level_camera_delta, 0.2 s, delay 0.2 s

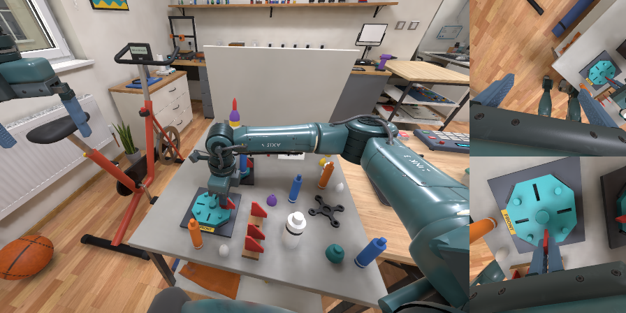R -31 427 339, 0 100 0, 22 0 98, 4. L -346 171 284, 0 100 0, 95 0 30, 110. Base. Camera 494, 0 62 79, 100 0 0

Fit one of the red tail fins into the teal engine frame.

R500506500500500500496 B500500500
